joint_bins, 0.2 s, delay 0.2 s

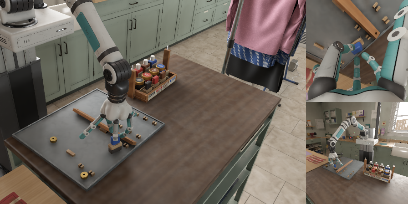R joints 9 54 77 0 49 6, 693 -98 975, 0 0 -100, 97 -25 0, 27, tips 0 -22 147, 112 -37 130, 13 17 147, -13 17 146, -113 -37 129. Torso joints 822. Base. Camera 1215 -725 1683, -43 70 -57, 82 57 9

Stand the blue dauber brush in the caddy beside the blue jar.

128 129 128 128 127 128 28 128 130 128 128 128 128 126 126 128 130 126 128 128 128 128 128 128 128 128
